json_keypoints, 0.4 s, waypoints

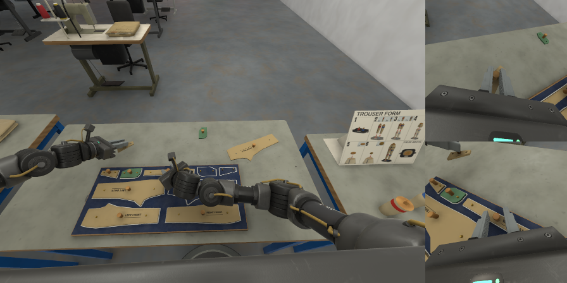R 476 169 45, 63 49 -61, 63 -78 3, 31. L 598 375 86, 69 -46 -57, -56 -83 -1, 14. Base. Camera 126 -3 660, 63 -3 -78, -5 -100 0
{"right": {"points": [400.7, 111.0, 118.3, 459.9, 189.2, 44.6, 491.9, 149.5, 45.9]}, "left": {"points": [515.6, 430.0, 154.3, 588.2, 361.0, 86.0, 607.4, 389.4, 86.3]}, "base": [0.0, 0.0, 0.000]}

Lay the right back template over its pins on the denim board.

{"right": {"points": [424.7, 56.4, 155.2, 474.6, 140.2, 80.9, 510.7, 104.2, 82.0]}, "left": {"points": [495.6, 338.7, 154.1, 565.5, 267.8, 86.4, 578.5, 283.5, 86.4]}, "base": [-0.3, 0.0, 0.000]}
